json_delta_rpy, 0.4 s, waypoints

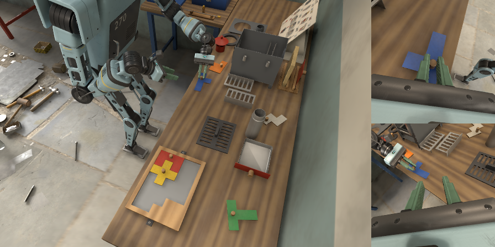R 374 -109 215, 57 58 -59, 71 -70 0, 37. L 438 126 29, 14 -78 -61, -98 -18 0, 14. Base. Camera 728 -842 940, -22 55 -80, 93 37 0

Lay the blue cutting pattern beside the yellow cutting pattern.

{"right": {"position": {"x": -0.3, "y": 0.0, "z": -0.1}}, "left": {"position": {"x": 0.1, "y": 0.2, "z": 69.2}, "grip": 0.00}}
